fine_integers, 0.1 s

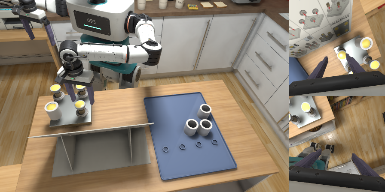R 259 -259 232, 0 0 -100, 0 -100 0, 128. L 500 135 170, 1 0 -100, 19 -98 1, 75. Base. Camera 928 560 837, -63 -20 -75, -35 93 5
25929,-25911,23211,-31389,-3,15,12800,50021,13493,17044,31211,3069,169,7519,0,0,0

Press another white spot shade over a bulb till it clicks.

25931,-25921,23215,-31405,-3,6,12800,47586,18371,16344,31260,3030,-59,7519,-1,1,1
